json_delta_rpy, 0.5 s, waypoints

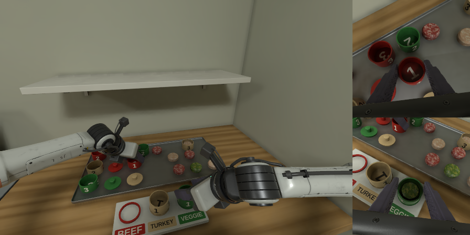R 480 -139 69, 65 26 -72, 37 -93 0, 57. L 707 25 38, 55 -27 -79, -44 -90 0, 59. Base. Camera 160 -23 466, 88 -22 -41, -24 -97 0

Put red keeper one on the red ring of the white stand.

{"right": {"position": {"x": 25.5, "y": -2.6, "z": 17.1}, "rotation": {"roll": 0.0, "pitch": 0.0, "yaw": -0.4}, "grip": 0.47}, "left": {"position": {"x": -37.1, "y": 1.2, "z": 35.5}, "rotation": {"roll": -0.1, "pitch": 0.2, "yaw": -0.5}, "grip": 0.44}}
